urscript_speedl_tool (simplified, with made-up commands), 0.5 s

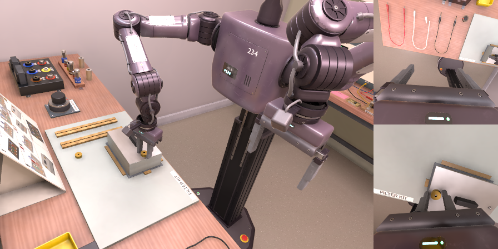R -55 699 754, 0 100 0, -84 0 55, 33. L 233 361 397, 0 100 0, -66 0 75, 110. Base. Camera 789, 8 59 80, 99 -14 0

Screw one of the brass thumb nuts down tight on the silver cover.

right: speedl(in_tool([0.001, 0.000, -0.001, 0.00, 0.00, -0.67]), a=5)
right: rq_move(178)
left: speedl(in_tool([0.000, 0.000, 0.000, 0.00, 0.00, 0.00]), a=5)
left: rq_move(0)
set_base([0.000, 0.000, 0.000])
